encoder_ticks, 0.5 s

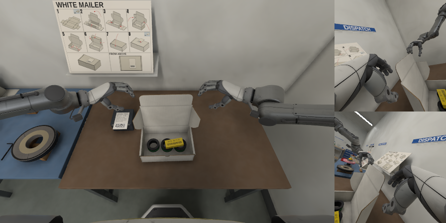R joints 53 77 -84 121 60 12 21, 568 -171 288, 17 60 -78, 52 62 59, 60, tips 12 13 134, 25 88 136, 6 89 135, -12 89 131. L joints 41 78 -58 124 129 -5 -43, 558 178 289, 19 -60 -78, -55 59 -59, 59, tips 12 -13 134, 25 -88 136, 7 -88 136, -12 -89 131. Torso joints 868. Base. Head 0 52. Camera 131 0 760, 62 0 -78, 0 -100 0
2649,2929,1094,3429,2729,2190,2283,60,12,13,134,25,88,136,6,89,135,-12,89,131,2512,2931,1390,3454,3519,1989,1558,59,12,-13,134,25,-88,136,7,-88,136,-12,-89,131,868,0,0,2048,2048,2634

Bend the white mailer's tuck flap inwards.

2313,2745,1569,3455,2752,1882,2207,59,12,12,134,25,88,136,6,89,135,-12,89,131,2702,2920,1150,3478,3626,2193,1544,59,13,-13,134,25,-89,136,7,-89,136,-12,-89,131,867,0,0,2048,2047,2634
